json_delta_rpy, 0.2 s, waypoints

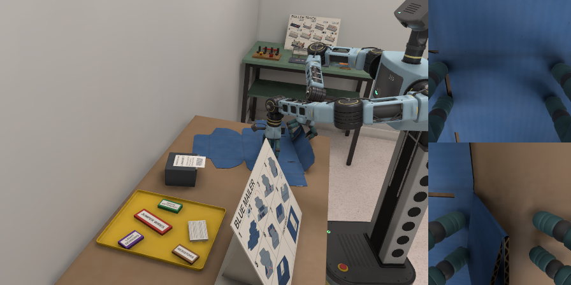R 391 -125 15, 21 -1 -98, -98 2 -21, 54, tips 19 -36 118, 19 35 118, -19 35 118, -19 -35 118. L 541 13 16, 1 0 -100, 0 -100 0, 95, tips 18 56 132, 19 -55 131, -19 -55 131, -19 55 131. Base. Camera 816 1330 795, -2 -87 -49, -100 1 4

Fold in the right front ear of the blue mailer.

{"right": {"position": {"x": 9.9, "y": -10.1, "z": 10.0}, "rotation": {"roll": 0.1, "pitch": 0.2, "yaw": 0.1}, "thumb": {"thumb_x": 0.0, "thumb_y": -0.2, "thumb_z": 0.0}, "index": {"index_x": 0.0, "index_y": 0.3, "index_z": 0.1}, "middle": {"middle_x": 0.0, "middle_y": -0.5, "middle_z": -0.4}, "ring": {"ring_x": 0.0, "ring_y": 0.4, "ring_z": -0.3}}, "left": {"position": {"x": -0.4, "y": 1.2, "z": -11.4}, "rotation": {"roll": -0.1, "pitch": 0.6, "yaw": -0.1}, "grip": 0.86, "thumb": {"thumb_x": 0.0, "thumb_y": 1.0, "thumb_z": -0.1}, "index": {"index_x": 0.0, "index_y": -0.6, "index_z": 0.1}, "middle": {"middle_x": 0.0, "middle_y": -0.9, "middle_z": 0.1}, "ring": {"ring_x": 0.0, "ring_y": 0.9, "ring_z": 0.1}}, "base": {"forward": 0.0, "left": -0.2, "turn_left": 0.0}}
